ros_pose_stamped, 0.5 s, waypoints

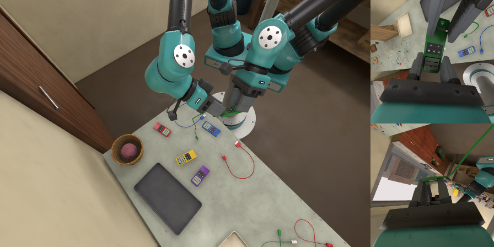R 632 13 332, -19 79 -58, -65 -54 -53, 25. L 587 68 332, 63 2 -78, -61 -62 -50, 39. Camera 913 73 805, -37 -23 -90, -48 88 -3
right_pose: {position: {x: 0.6318, y: 0.0133, z: 0.3324}, orientation: {x: -0.844, y: 0.275, z: 0.243, w: 0.391}}
right_gripper: {position: 0.0248}
left_pose: {position: {x: 0.5869, y: 0.0677, z: 0.3320}, orientation: {x: -0.849, y: 0.410, z: -0.295, w: 0.153}}
left_gripper: {position: 0.0386}

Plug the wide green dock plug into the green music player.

right_pose: {position: {x: 0.6292, y: 0.0171, z: 0.3325}, orientation: {x: -0.843, y: 0.272, z: 0.249, w: 0.392}}
right_gripper: {position: 0.0148}
left_pose: {position: {x: 0.5894, y: 0.0657, z: 0.3314}, orientation: {x: -0.848, y: 0.411, z: -0.298, w: 0.152}}
left_gripper: {position: 0.0288}
